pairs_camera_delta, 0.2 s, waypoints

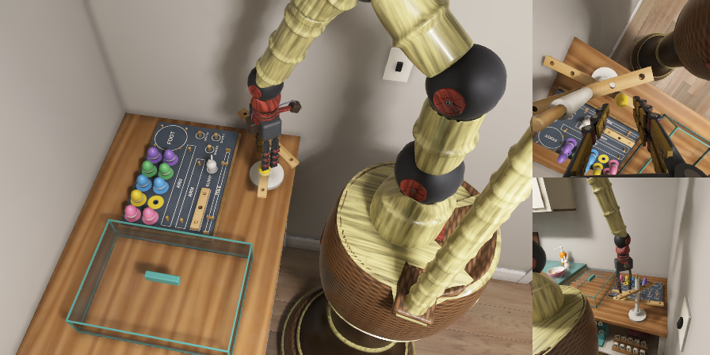R -4 -62 1284, -1 56 83, 41 76 -50, 48. Base. Camera 1236, 1 -56 -83

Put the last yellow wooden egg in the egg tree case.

position x=-1 y=+5 z=+6 rotation rx=+0.1 ry=+0.2 rz=+0.0 | base forward=+0 left=+0 turn_left=+0.0
